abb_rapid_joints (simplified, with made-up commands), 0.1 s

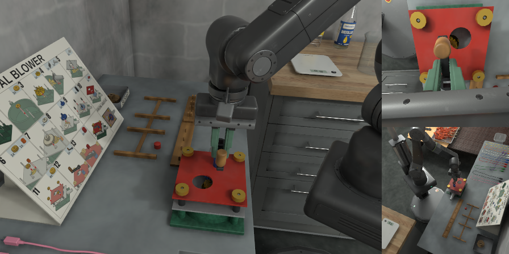R joints -50 24 107 -1 49 -70, 346 241 149, 1 -1 -100, 86 51 0, 13. Torso joints 472. Base. Camera 145 662 514, 46 -70 -55, -82 -57 3
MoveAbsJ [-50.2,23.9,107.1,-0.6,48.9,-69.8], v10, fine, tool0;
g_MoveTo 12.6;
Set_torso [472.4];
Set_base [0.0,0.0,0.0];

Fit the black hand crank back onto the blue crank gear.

MoveAbsJ [-50.2,24.1,107.5,0.3,48.5,-70.8], v50, fine, tool0;
g_MoveTo 0.0;
Set_base [-0.1,-0.1,0.0];
